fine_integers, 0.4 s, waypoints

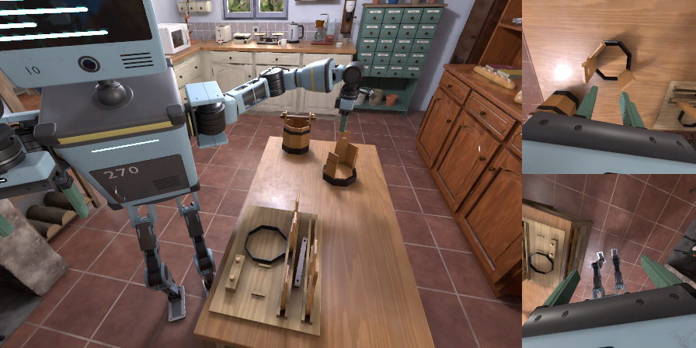R 417 -113 1185, 0 0 -100, 0 -100 0, 110. L 85 779 1051, 0 0 -100, 74 -67 0, 40. Base. Camera 836 159 1510, -75 26 -61, 34 94 -2
41682,-11315,118516,-31407,21,-21,11000,8482,77861,105056,-28681,-12783,-36,3994,0,0,0

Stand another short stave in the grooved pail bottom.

41680,-11274,118481,-31406,28,3,11000,15122,68626,104573,-30780,-6488,24,3994,0,11,-2
